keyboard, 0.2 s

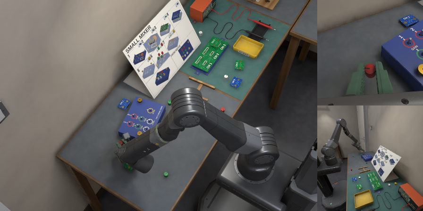R -251 1558 794, -46 60 66, 81 0 58, 17. Base. Camera 1652, -5 85 53, 100 6 0

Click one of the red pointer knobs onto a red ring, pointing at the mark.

> d11 r15 w32 e13 x16
